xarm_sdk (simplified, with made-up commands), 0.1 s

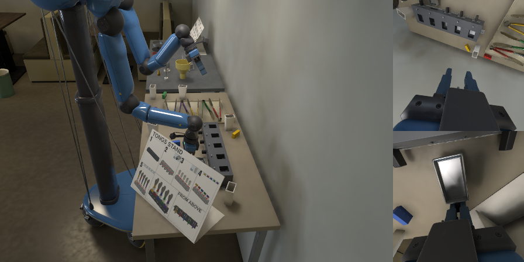R 380 -321 61, -17 -1 -98, 6 -100 0, 11. L 490 -10 400, 49 -27 -83, 4 96 -29, 33. Base. Camera 299 -1364 992, 10 81 -58, 99 -10 4
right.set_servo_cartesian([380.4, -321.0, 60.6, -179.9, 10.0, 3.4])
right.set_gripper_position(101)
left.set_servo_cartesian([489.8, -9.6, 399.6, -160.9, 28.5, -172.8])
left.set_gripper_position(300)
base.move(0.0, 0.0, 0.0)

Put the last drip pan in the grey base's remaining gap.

right.set_servo_cartesian([388.7, -325.9, 58.2, -179.9, 10.0, 4.8])
right.set_gripper_position(1)
left.set_servo_cartesian([489.7, -9.3, 399.7, -160.9, 28.5, -172.8])
base.move(-0.1, 0.1, 0.0)
